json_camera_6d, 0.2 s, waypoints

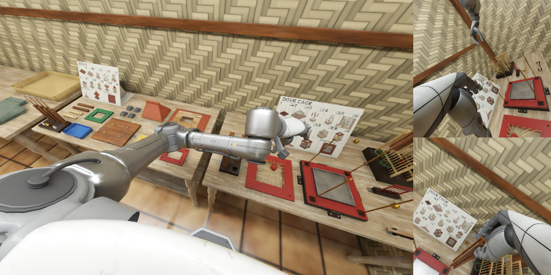R 775 -100 406, -7 66 75, 29 -71 65, 18, tips 16 35 136, 26 69 137, 7 69 137, -11 81 131. L 308 25 509, 32 51 80, -87 49 4, 104, tips 9 10 133, 25 -112 135, 6 -113 135, -11 -113 131. Base. Camera 734, 0 -64 -77
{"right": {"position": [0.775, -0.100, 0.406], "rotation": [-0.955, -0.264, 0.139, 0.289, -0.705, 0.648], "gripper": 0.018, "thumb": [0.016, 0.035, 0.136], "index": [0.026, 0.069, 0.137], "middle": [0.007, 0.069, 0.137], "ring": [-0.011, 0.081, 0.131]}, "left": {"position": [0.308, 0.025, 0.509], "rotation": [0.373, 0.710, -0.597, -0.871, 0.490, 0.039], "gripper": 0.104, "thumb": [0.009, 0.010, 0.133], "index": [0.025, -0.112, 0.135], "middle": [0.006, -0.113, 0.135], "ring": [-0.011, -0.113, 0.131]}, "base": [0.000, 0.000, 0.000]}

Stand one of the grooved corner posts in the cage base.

{"right": {"position": [0.775, -0.096, 0.409], "rotation": [-0.954, -0.264, 0.139, 0.290, -0.705, 0.647], "gripper": 0.003, "thumb": [0.020, 0.057, 0.130], "index": [0.025, 0.060, 0.135], "middle": [0.007, 0.060, 0.134], "ring": [-0.011, 0.081, 0.131]}, "left": {"position": [0.308, 0.025, 0.509], "rotation": [0.373, 0.710, -0.598, -0.870, 0.491, 0.040], "gripper": 0.104, "thumb": [0.009, 0.010, 0.133], "index": [0.025, -0.112, 0.135], "middle": [0.007, -0.113, 0.135], "ring": [-0.011, -0.113, 0.131]}, "base": [0.000, 0.000, 0.000]}
